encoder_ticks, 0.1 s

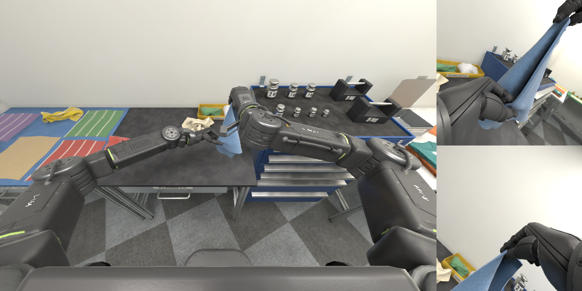R joints 69 38 -73 128 0 -79 75, 554 -50 1162, 70 12 -71, 70 12 71, 0, tips 9 37 105, 21 42 106, 6 50 107, -8 36 47, -19 35 43. L joints 60 38 -81 87 139 -23 -2, 533 -13 989, -34 -86 -38, -93 37 0, 0, tips 12 -31 105, 22 -41 105, 6 -42 106, -8 -34 52, -17 -33 47. Torso joints 781. Base. Head 0 50. Camera 131 0 1447, 64 0 -77, 0 -100 0
2836,2480,1223,3503,2052,1152,2900,0,9,37,105,21,42,106,6,50,107,-8,36,47,-19,35,43,2728,2479,1124,3034,3631,1781,2022,0,12,-31,105,22,-41,105,6,-42,106,-8,-34,52,-17,-33,47,781,0,0,2048,2047,2618

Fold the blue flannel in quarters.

2836,2480,1223,3504,2053,1151,2900,0,14,57,98,17,33,102,5,40,102,-8,36,47,-18,35,43,2728,2479,1124,3034,3632,1781,2021,0,15,-51,98,18,-33,101,4,-33,100,-8,-34,50,-17,-33,45,781,0,0,2048,2049,2618
